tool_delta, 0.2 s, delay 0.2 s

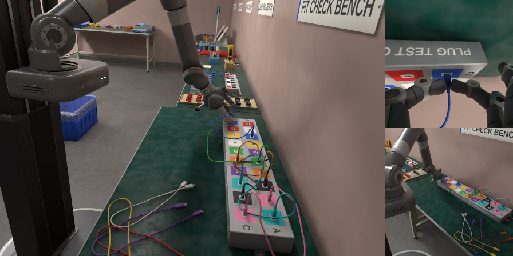R 206 461 1212, 66 74 11, -2 -13 99, 5, tips 0 -16 157, 30 95 176, 0 12 161, -30 95 176. Base. Camera 1280, 2 39 92, 100 -6 0

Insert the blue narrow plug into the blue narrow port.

R507501507500502500495t500522486i500500500m500464472r500501500 B500500500
